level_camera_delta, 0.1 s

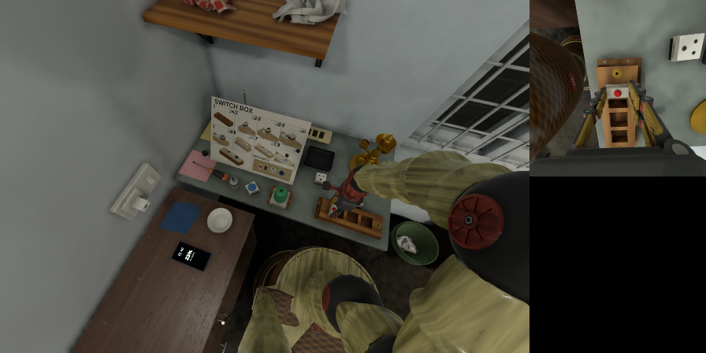R 284 787 253, 1 100 0, 33 0 94, 42. Base. Camera 851, 0 89 45, 100 0 0

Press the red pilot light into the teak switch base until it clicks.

R500500501500500500491 B500500500
